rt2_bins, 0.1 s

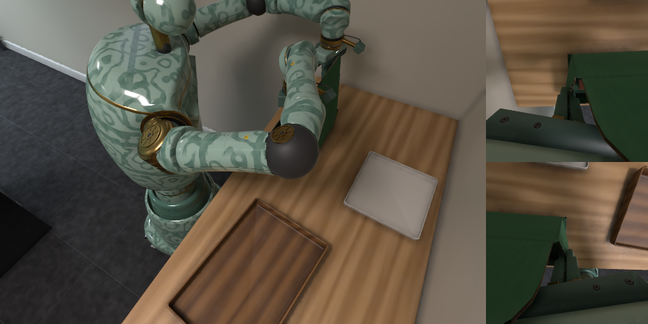R 436 -133 190, 4 -7 -100, -38 -92 5, 2. L 594 65 189, 7 -2 -100, -82 -57 -5, 2. Base. Camera 237 -678 794, 5 59 -81, 99 -13 -4

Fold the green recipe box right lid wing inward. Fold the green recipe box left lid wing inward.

0 129 132 127 126 124 115 255 125 127 127 124 128 141 255 128 128 128
